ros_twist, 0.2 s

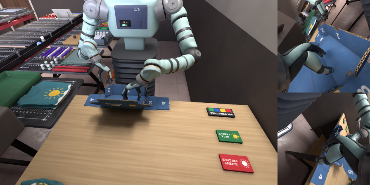R 329 -141 56, 30 -17 -94, 10 98 -14, 31, tips 13 17 105, 18 61 105, 3 61 106. L 454 48 44, 14 0 -99, 0 100 0, 49, tips 13 -8 105, 18 -70 105, 3 -70 105. Base. Camera 1010 164 562, -76 -11 -64, -12 99 -3

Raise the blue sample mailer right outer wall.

right_twist: {linear: {x: 0.023, y: -0.045, z: -0.057}, angular: {x: 0.03, y: -0.59, z: 0.41}}
right_gripper: {position: 0.032}
right_thumb: {thumb_x: 0.000, thumb_y: 0.000, thumb_z: 0.000}
right_index: {index_x: 0.000, index_y: 0.000, index_z: 0.000}
right_middle: {middle_x: 0.000, middle_y: 0.000, middle_z: 0.000}
left_twist: {linear: {x: 0.000, y: 0.000, z: 0.000}, angular: {x: 0.00, y: 0.00, z: 0.00}}
left_gripper: {position: 0.049}
left_thumb: {thumb_x: 0.000, thumb_y: 0.000, thumb_z: 0.000}
left_index: {index_x: 0.000, index_y: 0.000, index_z: 0.000}
left_middle: {middle_x: 0.000, middle_y: 0.000, middle_z: 0.000}
cmd_vel: {linear: {x: 0.000, y: 0.000}, angular: {z: 0.00}}
